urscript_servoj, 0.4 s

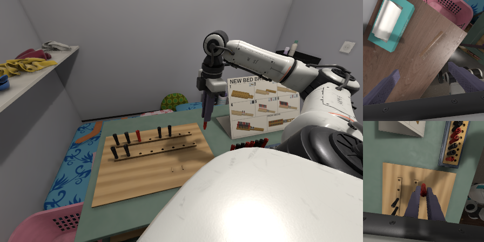R joints 107 99 -93 110 -88 104 -38, 313 -515 959, 1 0 -100, -75 66 -1, 16. L joints -42 130 44 82 119 -89 19, 491 385 1043, 0 0 -100, 0 -100 0, 128. Torso joints 327. Base. Head -55 38. Camera 119 -71 1309, 45 -65 -62, -82 -57 0
servoj([1.8743, 1.7319, -1.6164, 1.9164, -1.5322, 1.8169, -0.6651]) # right
rq_move(223) # right
servoj([-0.7330, 2.2743, 0.7631, 1.4249, 2.0835, -1.5497, 0.3378]) # left
rq_move(0) # left
set_torso([0.327])
set_base([0.000, 0.000, 0.0000])
set_head([-0.9604, 0.6644])

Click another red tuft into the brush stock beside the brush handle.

servoj([1.7018, 2.1044, -1.4081, 2.0122, -1.5113, 1.8514, -0.9452]) # right
rq_move(231) # right
servoj([-0.7333, 2.2741, 0.7623, 1.4275, 2.0815, -1.5474, 0.3397]) # left
set_torso([0.328])
